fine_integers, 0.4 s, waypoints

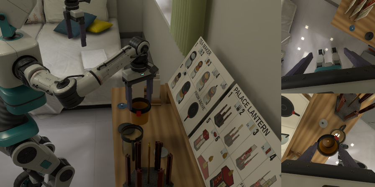R 343 -582 239, 1 0 -100, -99 15 -1, 83. L 370 -48 340, 0 0 -100, 0 -100 0, 128. Base. Camera -274 -1300 926, 54 63 -56, 76 -65 0
34266,-58207,23932,-20364,23793,-64,8302,36966,-4807,34044,31404,6,-18,12800,0,0,0

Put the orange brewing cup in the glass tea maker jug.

31652,-58811,24318,-22339,22064,57,7303,36970,-4801,34068,31411,-1,-4,12800,-14,0,-2
